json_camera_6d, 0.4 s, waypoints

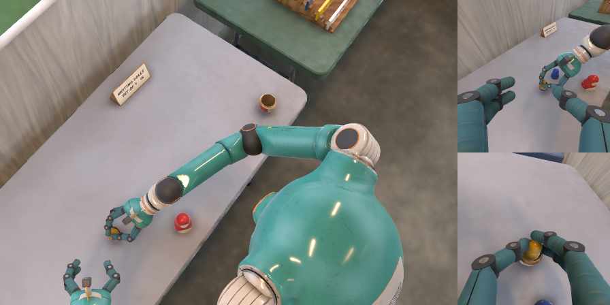R -337 230 1456, -74 54 39, -60 -80 -3, 7, tips 0 -14 144, 12 4 146, -12 16 146. L -334 280 1228, -19 -53 82, 98 -3 21, 54, tips 0 36 145, 12 -35 146, -12 -35 146. Base. Camera 2245, 7 -40 -91
{"right": {"position": [-0.337, 0.230, 1.456], "rotation": [-0.292, 0.256, -0.922, -0.600, -0.799, -0.032], "gripper": 0.007, "thumb": [0.000, -0.014, 0.144], "index": [0.012, 0.004, 0.146], "middle": [-0.012, 0.016, 0.146]}, "left": {"position": [-0.334, 0.280, 1.228], "rotation": [0.085, -0.845, -0.528, 0.978, -0.032, 0.208], "gripper": 0.054, "thumb": [0.000, 0.036, 0.145], "index": [0.012, -0.035, 0.146], "middle": [-0.012, -0.035, 0.146]}, "base": [0.000, 0.000, 0.000]}

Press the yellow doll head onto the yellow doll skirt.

{"right": {"position": [-0.337, 0.231, 1.459], "rotation": [-0.296, 0.258, -0.920, -0.601, -0.799, -0.030], "gripper": 0.011, "thumb": [0.000, -0.017, 0.144], "index": [0.012, 0.007, 0.145], "middle": [-0.012, 0.019, 0.146]}, "left": {"position": [-0.334, 0.280, 1.228], "rotation": [0.084, -0.845, -0.528, 0.978, -0.032, 0.208], "gripper": 0.054, "thumb": [0.000, 0.036, 0.145], "index": [0.012, -0.035, 0.147], "middle": [-0.012, -0.035, 0.147]}, "base": [0.000, 0.000, 0.000]}
